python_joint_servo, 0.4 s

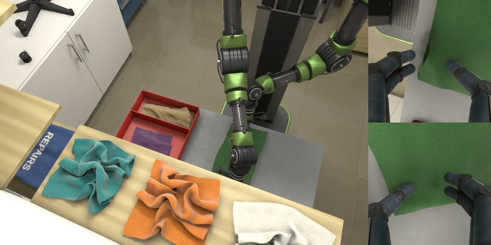R joints -26 33 40 -19 -47 -143, 617 21 31, -16 1 -99, -99 3 16, 44, tips 0 -32 146, 12 29 146, -12 29 147. L joints -48 -6 95 -27 -73 -118, 341 -26 34, -16 -3 -99, 97 16 -16, 44, tips 0 33 146, 12 -29 146, -12 -29 146. Torso joints 748. Base. Camera 972 30 1183, -42 -24 -88, -38 92 -8
right.servo_j([-0.449, 0.584, 0.698, -0.325, -0.820, -2.490])
right.gripper.move(0.044)
right.move_thumb(0.000, -0.032, 0.146)
right.move_index(0.012, 0.029, 0.146)
right.move_middle(-0.012, 0.029, 0.147)
left.servo_j([-0.844, -0.109, 1.655, -0.470, -1.270, -2.055])
left.gripper.move(0.044)
left.move_thumb(0.000, 0.033, 0.146)
left.move_index(0.012, -0.029, 0.146)
left.move_middle(-0.012, -0.029, 0.146)
torso.move(0.748)
base.move(0.000, 0.000, 0.000)

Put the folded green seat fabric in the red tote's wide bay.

right.servo_j([-0.350, 0.395, 1.045, -0.226, -0.897, -2.632])
right.gripper.move(0.054)
right.move_thumb(0.000, -0.037, 0.146)
right.move_index(0.012, 0.035, 0.146)
right.move_middle(-0.012, 0.035, 0.147)
left.servo_j([-0.641, -0.210, 1.777, -0.382, -1.108, -2.307])
left.gripper.move(0.054)
left.move_thumb(0.000, 0.036, 0.145)
left.move_index(0.012, -0.035, 0.146)
left.move_middle(-0.012, -0.035, 0.146)
